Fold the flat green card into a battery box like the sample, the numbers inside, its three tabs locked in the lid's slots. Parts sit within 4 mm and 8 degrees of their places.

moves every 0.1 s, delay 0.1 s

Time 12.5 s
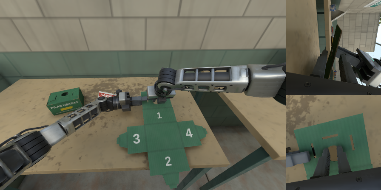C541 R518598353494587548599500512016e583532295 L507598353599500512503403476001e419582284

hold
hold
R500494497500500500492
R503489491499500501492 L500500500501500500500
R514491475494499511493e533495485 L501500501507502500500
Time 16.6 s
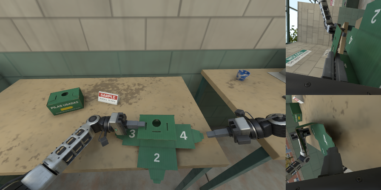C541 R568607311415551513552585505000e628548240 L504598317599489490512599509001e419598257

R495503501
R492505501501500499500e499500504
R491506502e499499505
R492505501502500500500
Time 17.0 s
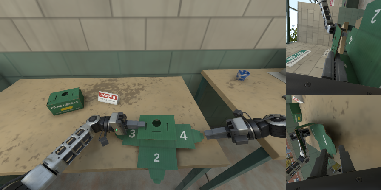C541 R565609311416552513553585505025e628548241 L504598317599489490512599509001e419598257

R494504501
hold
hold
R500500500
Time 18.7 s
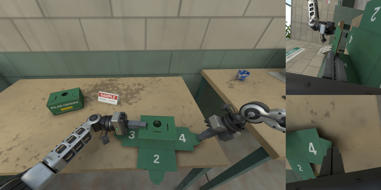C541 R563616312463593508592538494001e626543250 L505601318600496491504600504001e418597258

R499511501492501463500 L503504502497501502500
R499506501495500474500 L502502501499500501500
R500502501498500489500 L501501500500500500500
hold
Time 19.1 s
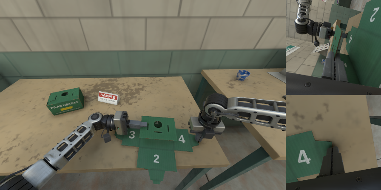C541 R563620312507600500599493491001e614544271 L506603319600500491500600500001e418597260

hold
hold
hold
hold
R499501499
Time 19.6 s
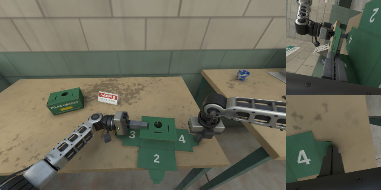C541 R563620312507600500599493491001e614544271 L506603319600500490500600500001e418597260

hold
R499500499
R499500499
hold
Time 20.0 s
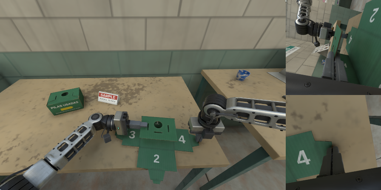C541 R563620312507600499599493491001e614544271 L506603319600500490500600500001e418597260

R499500500500500500528
R499500500500500501500
R497500500500500503500
R492500501500500505500
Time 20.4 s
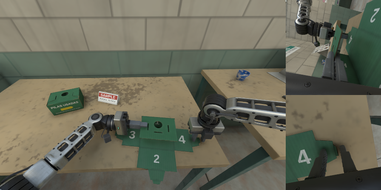C541 R562620312505600500599495491029e615544271 L506603319600500490500600500001e418597260

R487500501500500506500
R486501501501500506500
R489503501501500505500
R493504501500500504500
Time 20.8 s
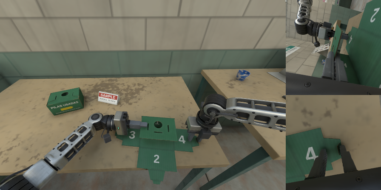C541 R557621312497600500600503491029e614545271 L506603319600500490500600500001e418597260

R497504501
R498503500500500501500
R500500500
R507490499501500499500 L500498500501500499500
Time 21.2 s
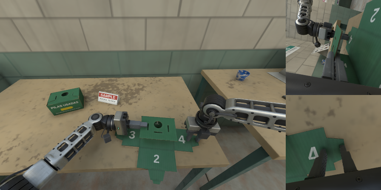C541 R557621312496600500599504491029e614545271 L506603319600500491500600500001e418597260

R515478498503500497500 L499496498502500497500
R520469496506500498500e518480480 L497493497504500495500
R523472495508499503500 L495491496506500493500
R527488496508498512500 L495491496506500493500
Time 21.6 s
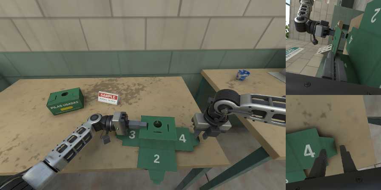C541 R564610311496600508600504491029e621539262 L505600318599494490507600505001e419597258

R526504498507497520500 L496493496505500495500
R512516501505497525500 L498496498502500497500
R497519503503497525500
R488515504502498521500
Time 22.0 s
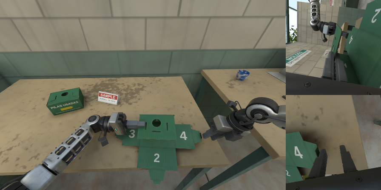C541 R570615311464592514593537497029e628541246 L504598317599489490512599509001e419598257

R486505503502498516500 L500501501
R486491500501498513500 L501502501499500501500
R486481498499499512500 L502503501499500502500
R484477498497499512500 L504504501498500503500
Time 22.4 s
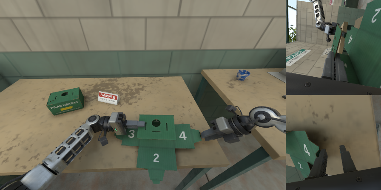C541 R564612311445582515583556499028e628542244 L503599317599491491510599508001e419598257

R481478500496499512500 L505505502496500504500
R477480502495499511500 L505506504496500505500
R473482503495500510500 L504506503496500505500
R469484505496500508500 L503505503497500504500
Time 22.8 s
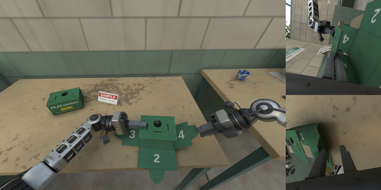C541 R555604312432573509573568496029e627543247 L505601318600497491503600503001e418597259

R466486505497500505500 L502504502498500503500
R465489505498500503500e492499521
R466493504 L500502501499500501500
R471499503500500499500
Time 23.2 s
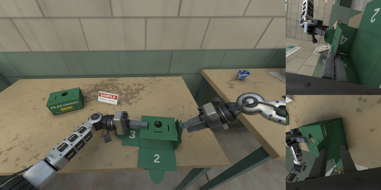C541 R540599314429570507569572493029e624543256 L506603319600500491500600500001e419597260

R477504502500500497500 L501500500
R485508501500500496500
R492508500500500495500
R499506500499500496500
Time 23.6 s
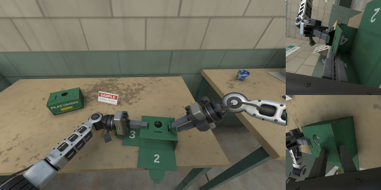C541 R534602315433574507573568493029e621543262 L506603319600500491500600500001e419597260

R502503500
R502502500 L500500500
hold
hold
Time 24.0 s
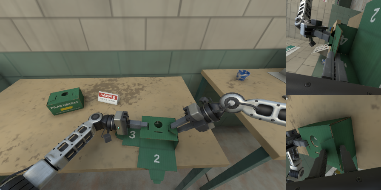C541 R534602315434575506574567493029e620543262 L506603319600500491500600500001e419597260

hold
R500501500
hold
R500503500
R499504500
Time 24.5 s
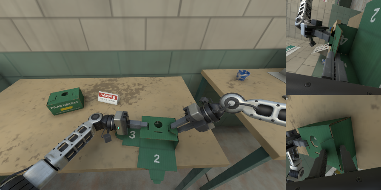C541 R534602315434575506574567493029e620544262 L506603319600500491500600500001e418597260

R498503500
R497502500
R498504500500500498500
R499507500500500497500
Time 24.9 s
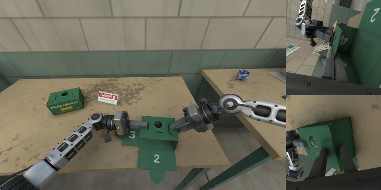C541 R533603315434575506574567493029e620544263 L506603319600500491500600500001e418597260

hold
hold
R500498499500500502500
R501494499500500505500
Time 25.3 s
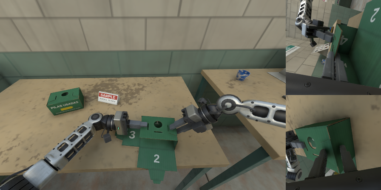C541 R533604315435576506575565493029e620544263 L506603319600500491500600500001e418597260

R501493500
R500496501500500502500
hold
hold
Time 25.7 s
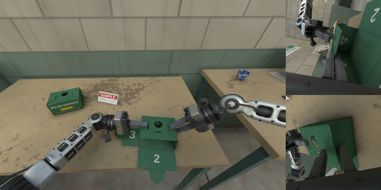C541 R533602314432573506572569493029e620544262 L506602319600500491500600500001e418597260

R502495500500500500540
R503490501499500497540
R498491505493498483535
R490497509487496468500
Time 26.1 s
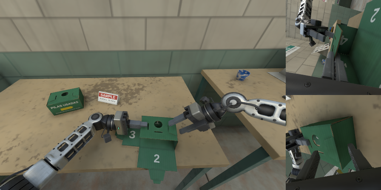C541 R534600315434575505575566492069e619541266 L506602319600500491500600500001e418597260

R487505512486496462500
R489511509488497465500e442478555
R493514503493499479500
R495514500
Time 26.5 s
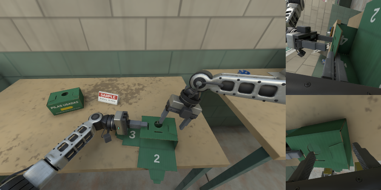C541 R529602319478597486597520488082e598533287 L506602319600500491500600500001e419597260

R498510498
R499503500500500500500
R500500500
hold
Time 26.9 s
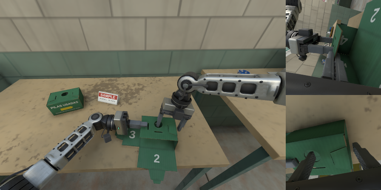C541 R528606318481597485598517488082e597534288 L506602319600500491500600500001e418597260

hold
hold
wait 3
R500500500500500500460 L500500500500500500524
R500500500500500500460
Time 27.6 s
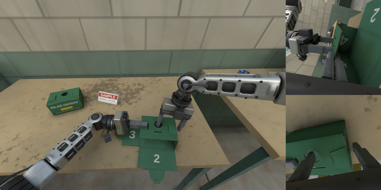C541 R528606318481597485598518488082e597534288 L506602319600500491500600500003e418597260

R500500500500500500460
hold
hold
hold
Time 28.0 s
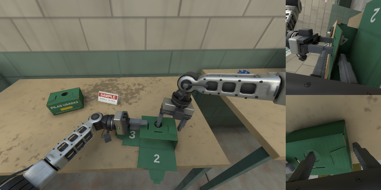C541 R528606318481597485598517488061e597534288 L506602319600500491500600500025e418597260

R500500500500500500460
R500500500500500500490
R500500500500500500490
R500500500500500500490
L496499499500500502500
L488498499500500505500
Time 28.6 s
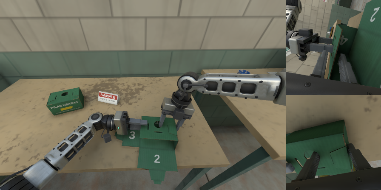C541 R528606318481597485598517488061e597534288 L506602319600500491500600500025e418597260

R500498500 L476496499501500509500
R500495500 L462494499502500515500e462477500
R500490500 L450492501502500520500e453467501
R500485500 L440491504502500524500
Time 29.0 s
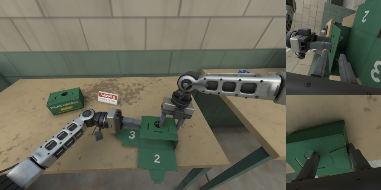C541 R528605318481597485598517488061e597534288 L496601318599514491486599501025e408592259

R500482500 L437499505502500523500
R500481500 L439510505502500519500
R500485500 L457520504501500512500
R500491500 L485523502500500503500
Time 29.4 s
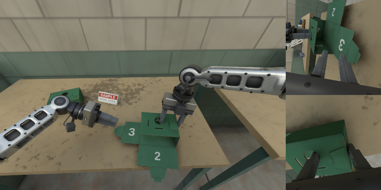C541 R529597318481597485598517488061e598530287 L468602320588547493454588504025e390575258

R500496500 L505521499500500497500
R500498500 L512514499500500495500
R500499500 L510507499500500496500
hold
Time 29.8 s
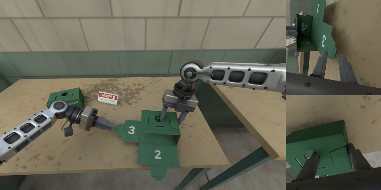C541 R529595318481597485598517488061e598530287 L468609320589544493456590504025e393579258

hold
hold
L502501499499500500500
L503501499
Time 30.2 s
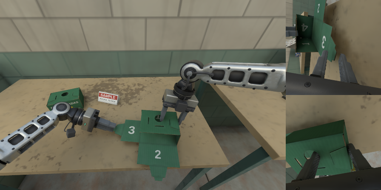C541 R529595318481597485598517488061e598530287 L470610320590543492457590504025e394580258

hold
hold
hold
L500500500500499500475
hold
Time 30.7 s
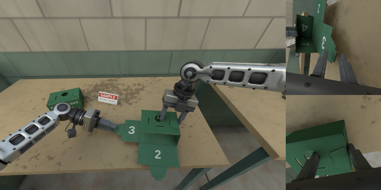C541 R529595318481597485598517488061e598530287 L471610320590543492457590504025e394580258

L500500499500500500500
L500500500
R500501500 L500501500501500507500
R500503500 L500503500502500519500
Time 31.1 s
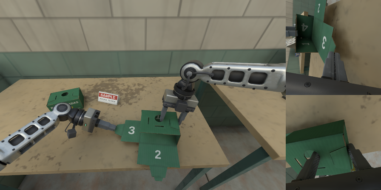C541 R529596318481597485598517488061e598530287 L470610320590543493457590503001e393579258

R500507500 L501507499502501531500
R500513500500500501500 L502513499503501540500
R500517501 L501517499503501545500
R499519501 L501519500504500547500
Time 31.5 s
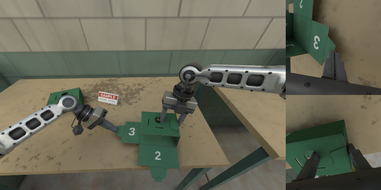C541 R529600318482597484598517488061e598532288 L471614320559581495420559506001e394573269

R499517501 L501518501504500545500
R500513500 L502513501503501541500
R500507500 L501506501502501530500
R500503500 L500502500501500515500
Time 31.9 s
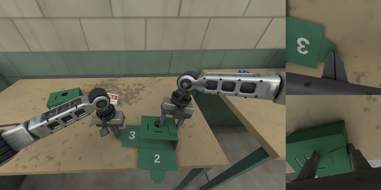C541 R529606318481597485598517488061e597535288 L472620320500600500400500508001e411574286

hold
hold
L500501500
L500501500500500499528
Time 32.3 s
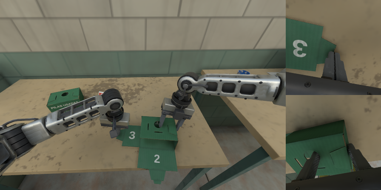C541 R529606318481597485598518488061e597535288 L472620320493600501401493508001e412574287

L500501500500500498500
L504500499499500497500
L511499498499500495500
L515500498499500494500
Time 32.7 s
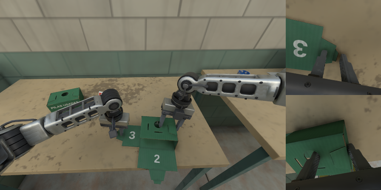C541 R529606318481597485598518488061e597535288 L473620320496600500400496508029e412575286

L514501499500500494500
L510503500500500495500
L506504500500500496500
L503504500
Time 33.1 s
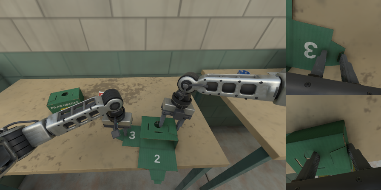C541 R529606318481597485598517488061e597535288 L477621319504600500400504508029e413576285

hold
R499499500 L497496500
R499496500 L490485500
R500489500500500501500 L482474502500500499500
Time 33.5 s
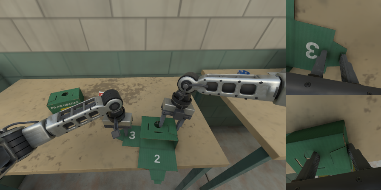C541 R528606318481597485598518488061e597535287 L477620319505600500400505508029e411575285

R500481500 L478467502499500496500
R500477500 L474476502498500488500
R500479500 L470494502498500479500
R500485500 L477510501498500474500
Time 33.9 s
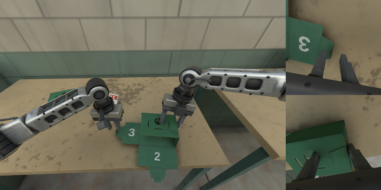C541 R528598318480597485598518488061e598531287 L467609320517599498402517508029e398570277

R500493500 L495518500498500472500
R500499500499500500500 L510518500498500475500
L515512500499500481500
R500502500 L515500499499500486500
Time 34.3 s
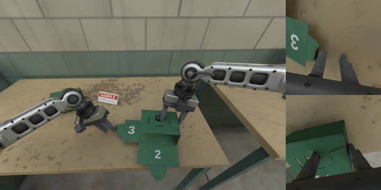C541 R529595318480597485598518488061e598530287 L466616320552585495415552507029e392572266

R500505500 L512487499499500489500
R499509500 L512478499500500490500
R498512500 L514477498500500492500
R498515500 L519480497499500493500
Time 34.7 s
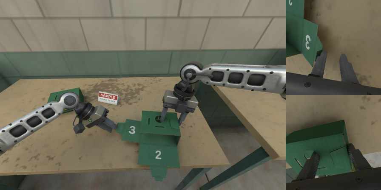C541 R529597318481597485598517488061e598531287 L470611320564577495423564506028e391573265

R500517500501500500500 L525481498499500494500
R500515500 L530483498500500495500
R500512500 L534485498500500497500
R500508500500500499500 L535489497500500498500
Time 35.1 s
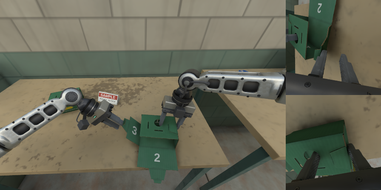C541 R528604318480597485598518488061e598535287 L482602319571570495430571506029e396576269

R501505500 L536491497
R500503500 L533495497500500500500
L528500498500500501500
R500501500 L520505498500500503500
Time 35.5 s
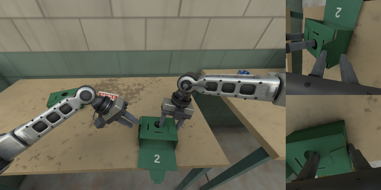C541 R528606318481597485598517488061e597535288 L496599318571570494430572506029e405579276

L513508499500500505500
L506508500500500505500
L500506500500500503500
hold
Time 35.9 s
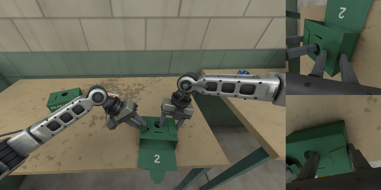C541 R528606318481597485598517488061e597535288 L501602317567574494426568506029e408580278

L498502500
hold
hold
hold
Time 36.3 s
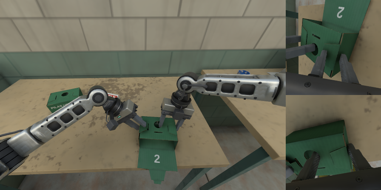C541 R528606318482597485598517489061e597535288 L500603317567574494426567506029e408580278

L501503500
L502505500500500501500
L503504500
L504502500500500502500
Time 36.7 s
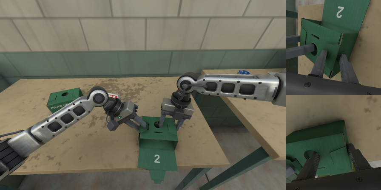C541 R529606318482597485598517489061e597535288 L501604317566575495425566506029e409580278

L503504500501500503500
L501507500501500504500
L500506500
L500504500
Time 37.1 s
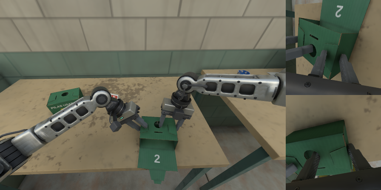C541 R529606319482597485598517488061e597535288 L502605317564577495423564506029e410580279

L499499500499500498500
L498494500499500495500
hold
L500496501500500498500e496497501
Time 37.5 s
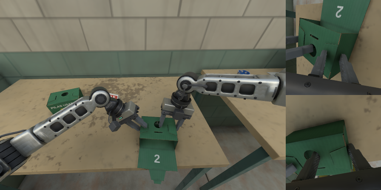C541 R529606318482597485598517488061e597535288 L501603317567574495426567506029e408580278

hold
hold
L496496500500500500496
R500499500499501500500 L491491500
